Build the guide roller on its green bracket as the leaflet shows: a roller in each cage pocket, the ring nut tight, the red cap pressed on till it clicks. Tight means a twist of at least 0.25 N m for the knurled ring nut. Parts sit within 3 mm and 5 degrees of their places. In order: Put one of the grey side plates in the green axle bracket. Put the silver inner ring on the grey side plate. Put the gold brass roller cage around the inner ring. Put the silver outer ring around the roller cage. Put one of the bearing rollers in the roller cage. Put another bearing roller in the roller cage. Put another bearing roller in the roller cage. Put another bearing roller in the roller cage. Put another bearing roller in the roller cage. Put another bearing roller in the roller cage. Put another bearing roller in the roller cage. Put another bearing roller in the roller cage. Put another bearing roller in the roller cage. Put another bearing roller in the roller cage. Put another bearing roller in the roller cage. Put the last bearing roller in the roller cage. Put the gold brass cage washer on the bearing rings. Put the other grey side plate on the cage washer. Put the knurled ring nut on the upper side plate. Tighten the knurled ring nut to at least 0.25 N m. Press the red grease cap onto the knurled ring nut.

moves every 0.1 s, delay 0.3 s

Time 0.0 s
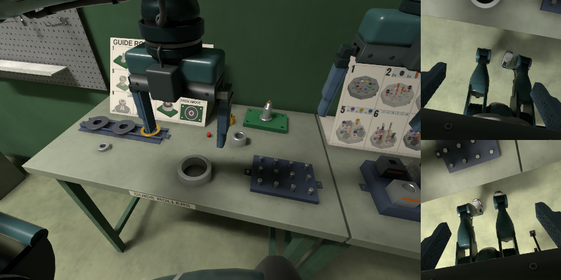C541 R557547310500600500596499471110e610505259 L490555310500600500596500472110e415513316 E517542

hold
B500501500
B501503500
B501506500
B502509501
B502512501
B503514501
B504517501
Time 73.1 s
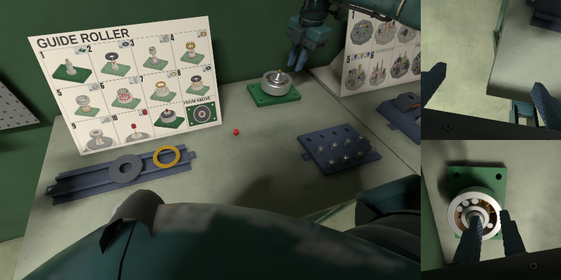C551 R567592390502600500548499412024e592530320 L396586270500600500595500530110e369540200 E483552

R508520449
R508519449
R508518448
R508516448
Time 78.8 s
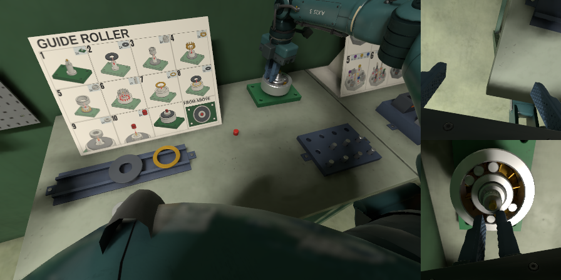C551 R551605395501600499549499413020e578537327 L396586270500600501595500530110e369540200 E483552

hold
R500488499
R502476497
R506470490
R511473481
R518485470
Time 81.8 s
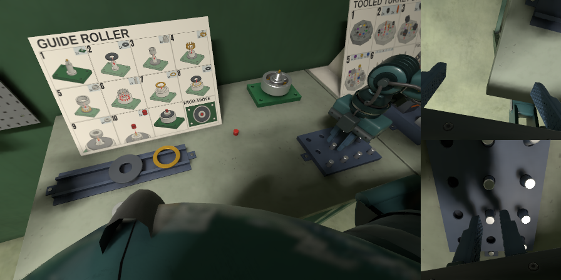C551 R587615333501600499549499413024e628544273 L396586270500600500595500530110e369540200 E483552

R500501500500500500497
hold
R500501500500500500497
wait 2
R499493502
R497486505
R491482515
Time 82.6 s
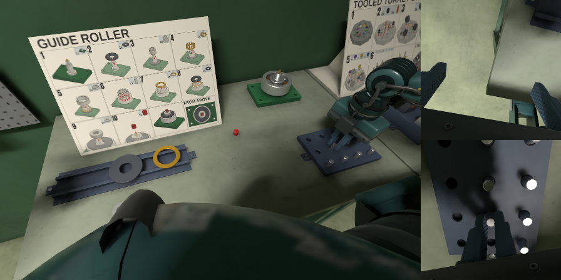C551 R587615333501600499548499412011e628544273 L396586270500600501595500530110e369540200 E483552

R484482527
R478484538
R475485543e480485545
R474485544e476483545
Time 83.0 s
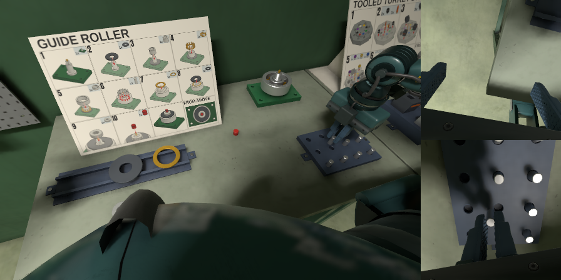C551 R583609339501600499548499412011e627542280 L396586270500600501595500530110e369540200 E483552

R474484544e473482542
R474485544
R475484545
R474486545
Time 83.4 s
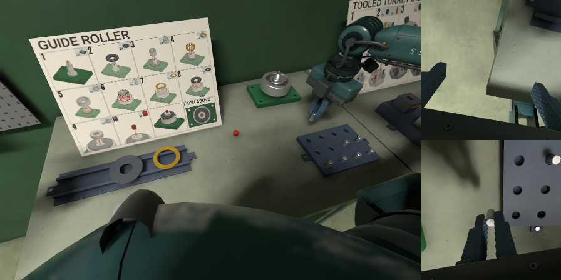C551 R573603357501600499548498412011e616536299 L396587270500600500595500530110e369540200 E483552

R474488545501499500500
R474492544
R475496543
R481502534
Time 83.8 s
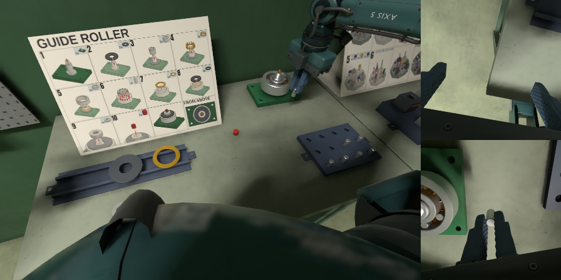C551 R563597374501600499548498412011e605531311 L396586270500600501595500530110e369540200 E483552

R487505523
R495504511
R499502504
hold
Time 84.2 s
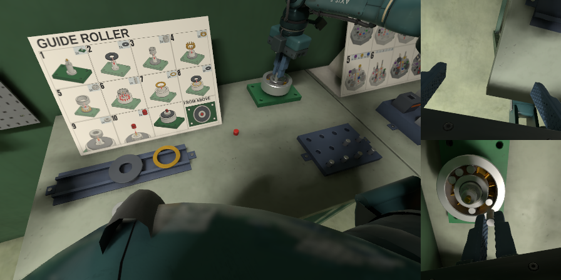C551 R554596390502600499549498413011e588531323 L396586270500600500595500530110e369540200 E483552

hold
R500507500
R500514501
R500517501
R500514501
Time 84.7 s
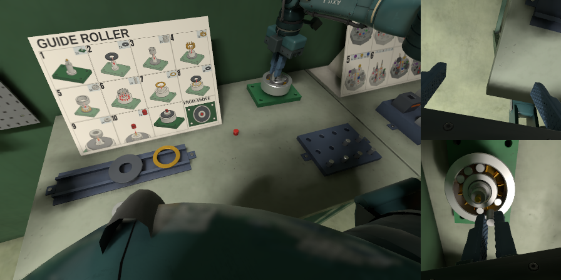C551 R553597392502600500549499413011e584533325 L396586270500600501595500530110e369540200 E483552

R500509500
R500505500500500500513
hold
hold
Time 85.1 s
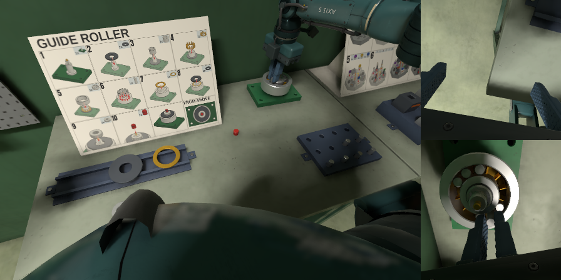C551 R553603392502600500549499413011e583535325 L396586270500600500595500530110e369540200 E483552

hold
R500500500
hold
hold
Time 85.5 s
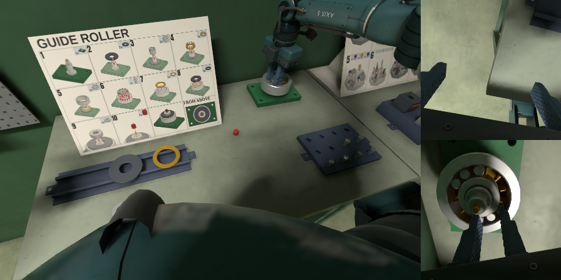C551 R553604392502600500549499413024e583536325 L396586270500600501595500530110e369540200 E483552

R500487500500502500500e501491498
R500474499500503500500e501486499
R501471498500504500500e504486496
R505478494500504500500e509488494
R515488483500506500500e524492487
R524498470500507500500e539498478
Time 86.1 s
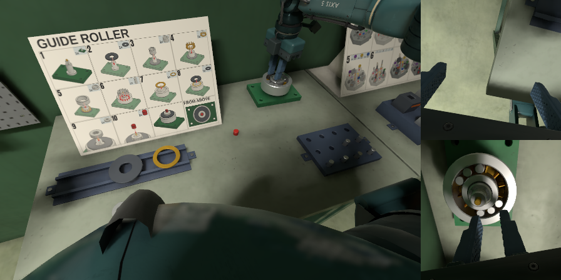C551 R553598392502600500546499411024e584533325 L396586270500600501595500530110e369540200 E483552

R531505462500509500500e545502472
R534508459499510500500e545502466
R535510457499510500500
R535510457499510500500
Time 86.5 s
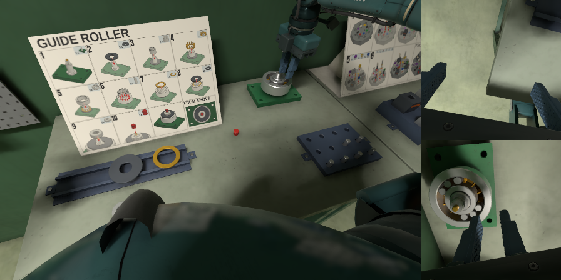C551 R560594383501600500538500408024e593530319 L396586270500600500595500530110e369540200 E483552

R535510457500510500500
R535510456500510500500
R534510457499510500500
R534512458499510500500
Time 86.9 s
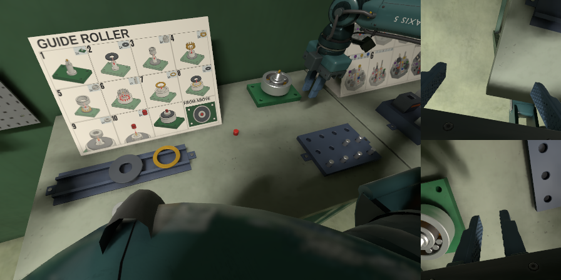C551 R576598363501600500522500402024e616534300 L396586270500600500595500530110e369540200 E483552

R533515459499510500500
R531518461500510500500
R523519471500508500500
R514518483499505500500e504510480
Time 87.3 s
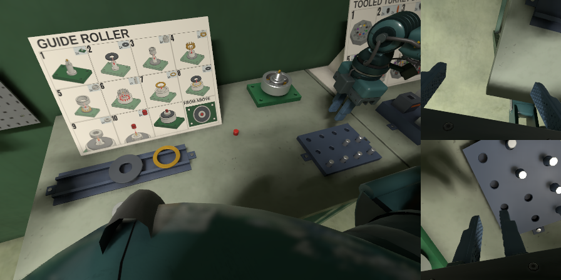C551 R589602347501600500509500400024e625540285 L396586270500600500595500530110e369540200 E483552

R506511493
R502504498500501500500
hold
R500500500
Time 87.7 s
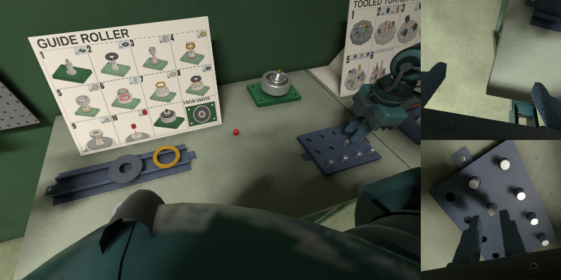C551 R597609336501600499499499400024e629545270 L396586270500600500595500530110e369540200 E483552

R500501501
R500508500
R500515500
R500514500
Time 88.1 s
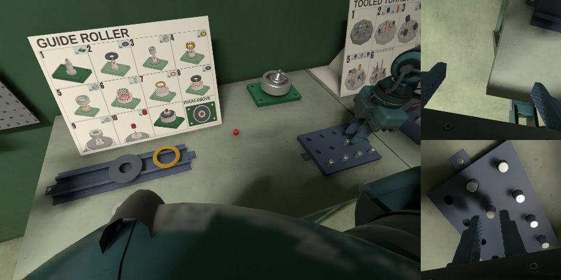C551 R598610336501600500499500400024e629546269 L396586270500600501595500530110e369540200 E483552

R500508500500500500485
R500504500
R500502500
hold
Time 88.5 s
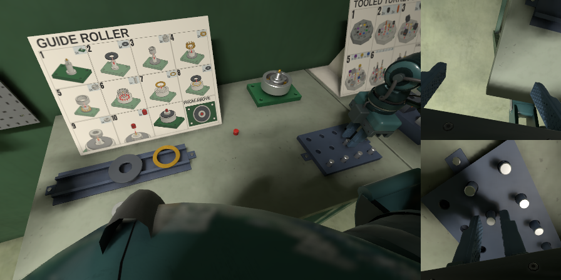C551 R598614336501600500499500400024e629546270 L396586270500600500595500530110e369540200 E483552

R500501500500500500497
hold
hold
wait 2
R499493501
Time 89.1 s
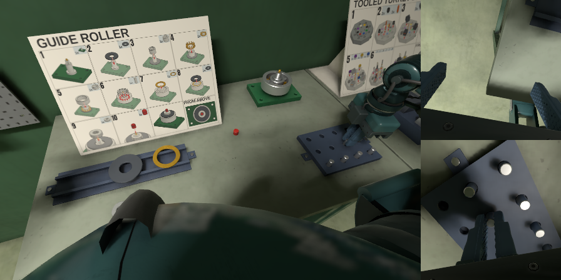C551 R598615336501600500499500400011e629545270 L396586270500600501595500530110e369540200 E483552

R497485504
R489480513
R482480524
R475481534500500500497
R472482539
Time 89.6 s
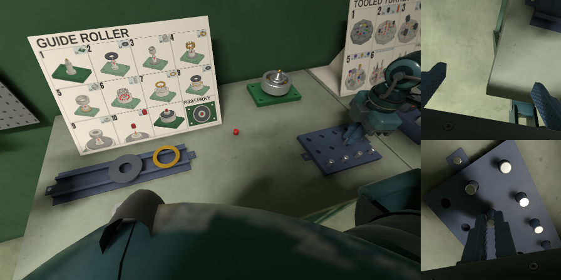C551 R597612336501600499499499400011e629545270 L396586270500600500595500530110e369540200 E483552

R471482540e478480545
R470481540
R470480541
R470482540
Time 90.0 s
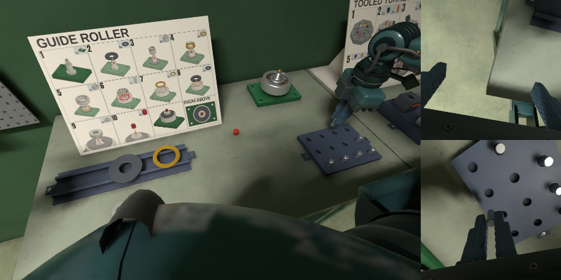C551 R588604349501600499499499400011e624540285 L396586270500600500595500530110e369540200 E483552

R470482540
R470482540
R470482540
R470482541
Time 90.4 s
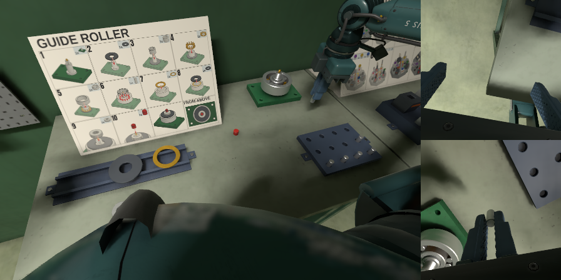C551 R575597366501600499499499400011e613532303 L396586270500600501595500530110e369540200 E483552

R471486540
R471492540e448497528
R476507533
R482519525
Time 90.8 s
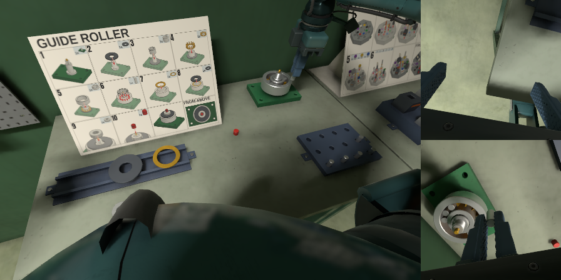C551 R562589384501600499498499400011e596528317 L396586270500600501595500530110e369540200 E483552

R491525515500500500500
R497523507
R500514502
hold
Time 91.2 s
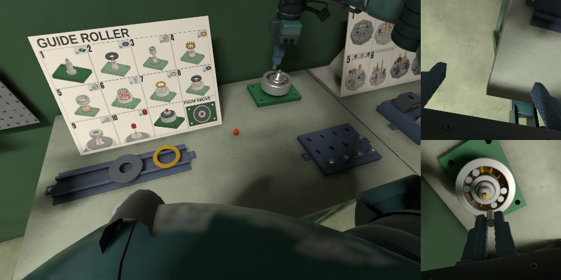C551 R552591397501600499499499400011e577530327 L396586270500600500595500530110e369540200 E483552

hold
R500508501
R500516501
R500517501
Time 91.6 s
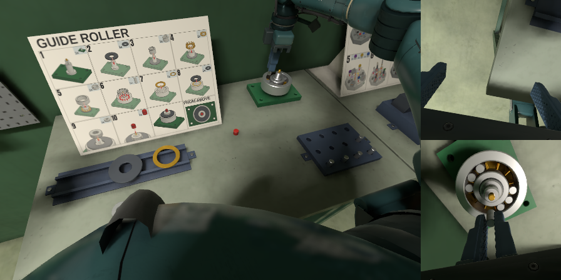C551 R551597399501600499499499400011e573534329 L396586270500600501595500530110e369540200 E483552

R500511500
R500507500
R500504500500500500513
R500502500
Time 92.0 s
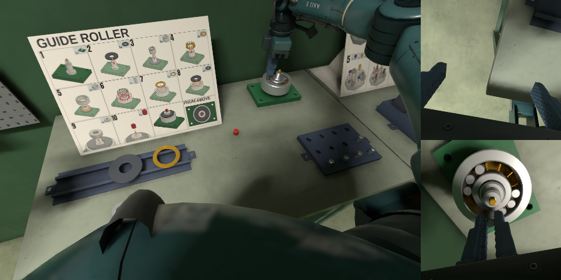C551 R551602399501600499499499400011e572536329 L396586270500600500595500530110e369540200 E483552

R500501500
hold
hold
hold
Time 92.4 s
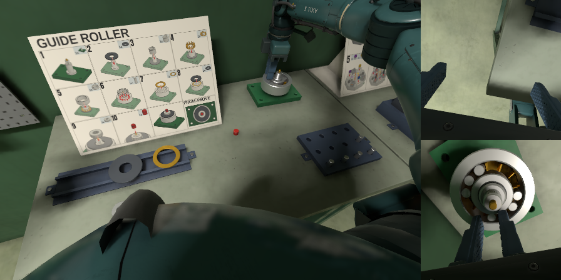C551 R551604399501600499499499400024e572537329 L396586270500600500595500530110e369540200 E483552

R500487500
R500474499
R503467497
R507471493
R517482483
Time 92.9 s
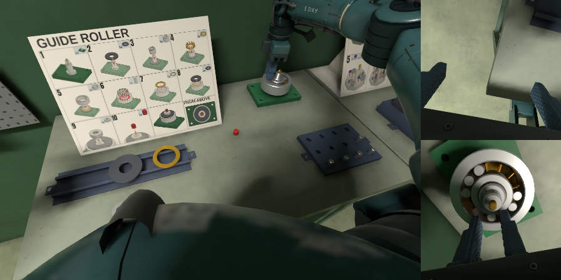C551 R551601399501600499499499400024e573535329 L396586270500600500595500530110e369540200 E483552

R527495472
R534507464
R536513462500500500500e551500470
R536516462e546502468
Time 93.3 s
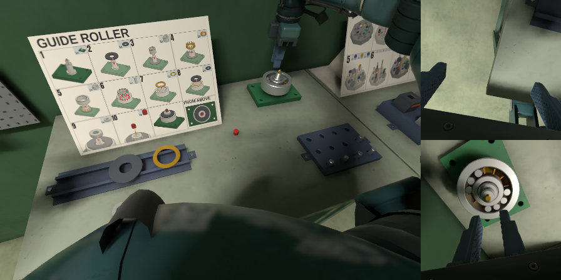C551 R554591396501600499499499400024e580530326 L396586270500600500595500530110e369540200 E483552

R535516463
R536517462
R537517462
R537516462
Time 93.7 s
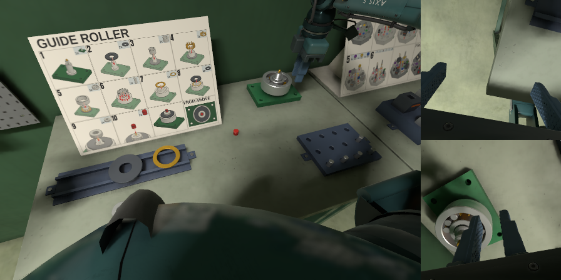C551 R571596379501600500499500400024e605531311 L396586270500600501595500530110e369540200 E483552

R536515463
R536514462
R537514462
R537512462
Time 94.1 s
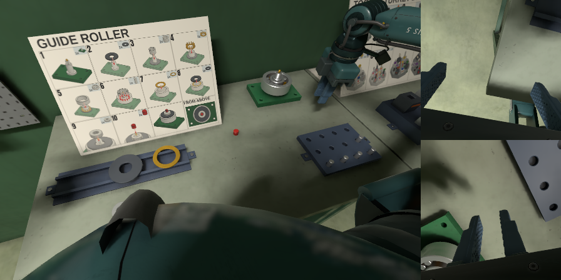C551 R584602365501600500499500400024e617535298 L396586270500600500595500530110e369540200 E483552

R534510464
R527507471
R519504480e505511475
R510502490
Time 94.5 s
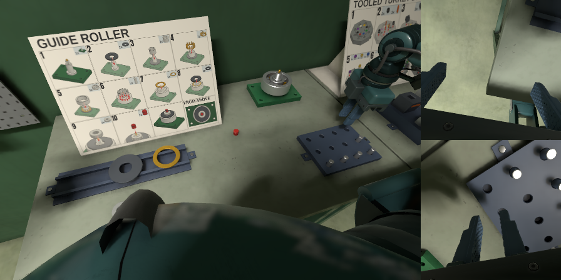C551 R600608349501600500499500400024e626542280 L396586270500600500595500530110e369540200 E483552

hold
hold
hold
R500507500
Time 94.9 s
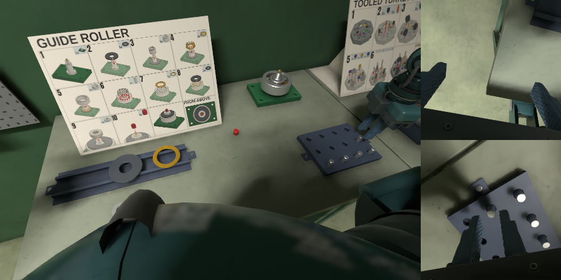C551 R608610339501600500499500400024e629546268 L396586270500600500595500530110e369540200 E483552

R500514500
R500514500
R500509500500500500485
R500504500
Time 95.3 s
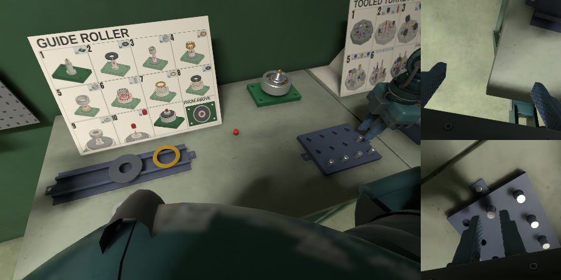C551 R608611339501600499499499400024e629546269 L396586270500600501595500530110e369540200 E483552

R500502500
hold
R500501500500500500497
hold
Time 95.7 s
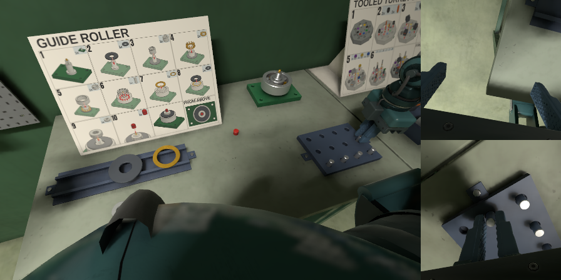C551 R608615339501600499499499400011e629546269 L396586270500600501595500530110e369540200 E483552

hold
R499489501
R497477504
R488471515
R479473527
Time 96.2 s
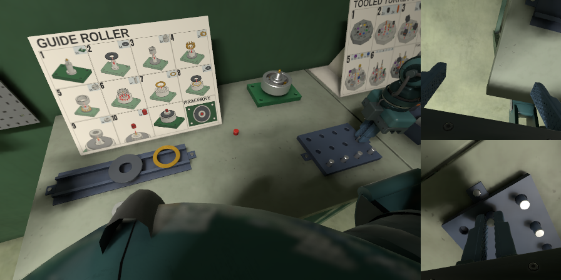C551 R608615339501600499499499400010e629546269 L396586270500600501595500530110e369540200 E483552

R472478537
R470485540
R468488541e478480546
R468489542
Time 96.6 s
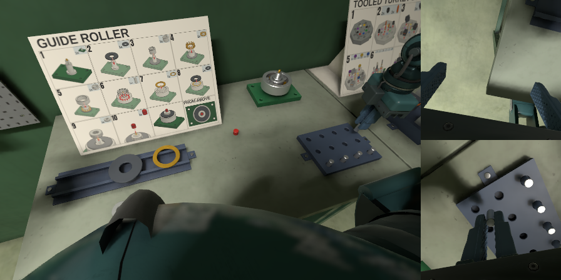C551 R602604347501600499499499400011e626542280 L396586270500600500595500530110e369540200 E483552

R468489543
R468492542
R467493542
R467495542
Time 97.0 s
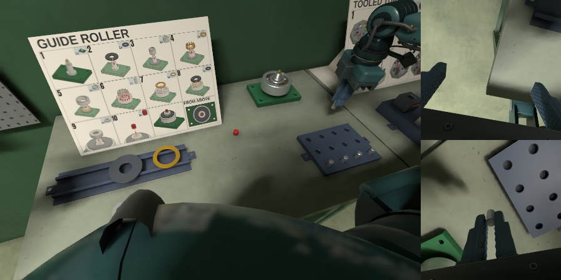C551 R589599365501600499499499400011e616534299 L396586270500600501595500530110e369540200 E483552

R468498542e457495535
R470500540e455499532
R476501532e460500525
R484502521e472504516
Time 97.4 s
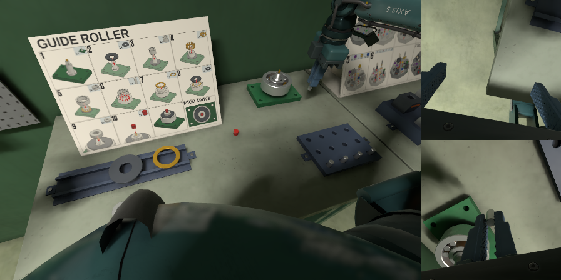C551 R577597380501600499499499400011e604532312 L396586270500600500595500530110e369540200 E483552

R493501511e486503507
hold
hold
hold
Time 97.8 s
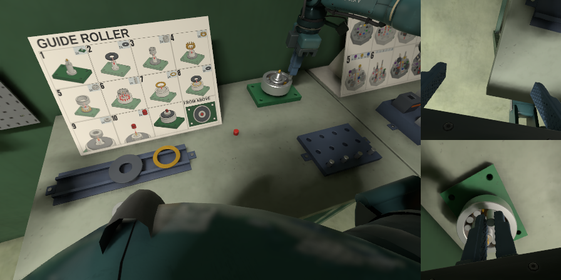C551 R566597394501600499499499400011e586532324 L396586270500600500595500530110e369540200 E483552

hold
hold
R500508500
R500516501
R500518501
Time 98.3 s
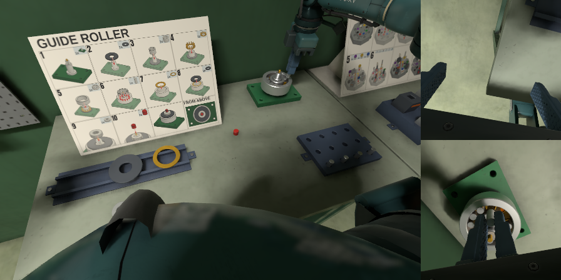C551 R566597395502600499499499400011e586532324 L396586270500600501595500530110e369540200 E483552

R499513500
R499508500
R500505500500500500513
hold
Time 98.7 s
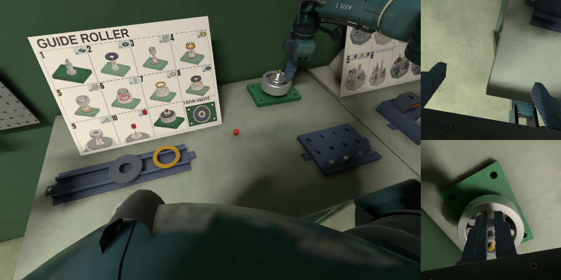C551 R566603395502600499499499400011e585535324 L396586270500600500595500530110e369540200 E483552

hold
hold
hold
hold
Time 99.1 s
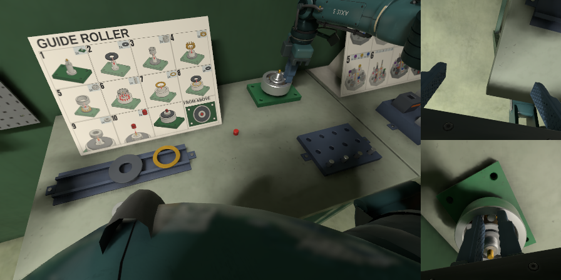C551 R566605395502600499499499400024e585536324 L396586270500600500595500530110e369540200 E483552

R500487500500501500500
R500475498500503500500
R502472490500504500500
R504479479500505500500
R507489464500508500500
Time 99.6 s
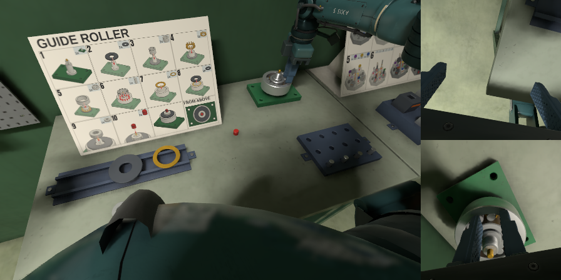C551 R566603395502600499498499400024e585535324 L396586270500600500595500530110e369540200 E483552

R509499452500509500500
R510506445500510500500
R510509444499510500500e540505463
R510510445499510500500e535508463
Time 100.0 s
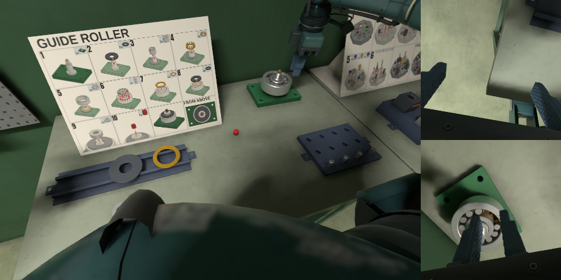C551 R568594384502600500488500401024e601530314 L396586270500600500595500530110e369540200 E483552

R510510446499510501500e532511461
R510510445499510500500
R510510444499510500500
R510511444499510500500
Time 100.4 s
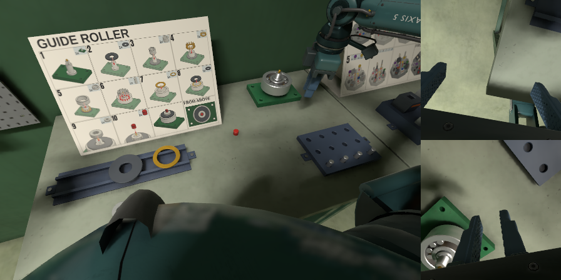C551 R572597361502600500474501403024e617533298 L396586270500600500595500530110e369540200 E483552

R510511446499510500500
R510515448499510500500
R510519451499509500500
R507520464499507500500
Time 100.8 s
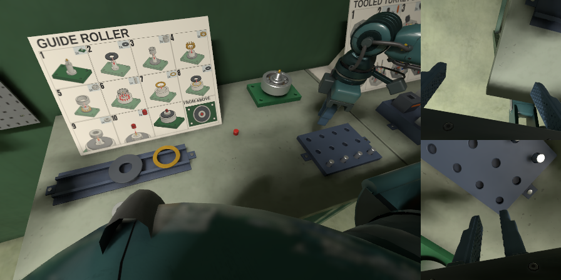C551 R575600340501600500462501407024e625540285 L396586270500600500595500530110e369540200 E483552

R504517478500505500500e503510477
R502511490500503500500e500507490
hold
hold
